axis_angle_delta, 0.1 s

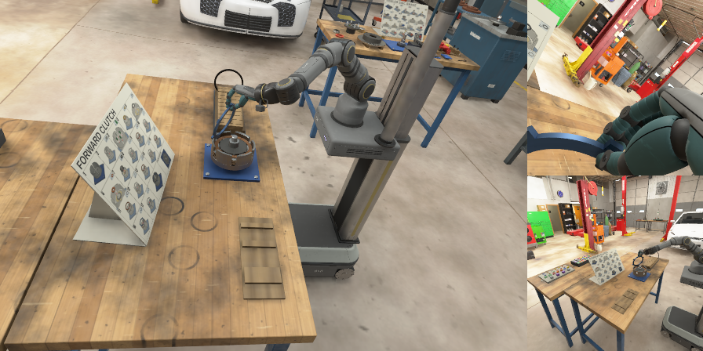R 598 250 1090, 42 -18 -89, 66 -61 43, 1, tips 11 33 104, 20 45 104, 4 48 105. Base. Camera 687 1273 1660, -19 -75 -63, -98 10 17

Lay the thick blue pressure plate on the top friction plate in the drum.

position: 0.0 0.1 -0.4; rotation: -0.17 -0.99 0.01 0.6; gripper: 0.0; thumb: 0.2 1.8 -0.7; index: -0.2 -0.9 -0.4; middle: 0.0 -0.6 -0.3
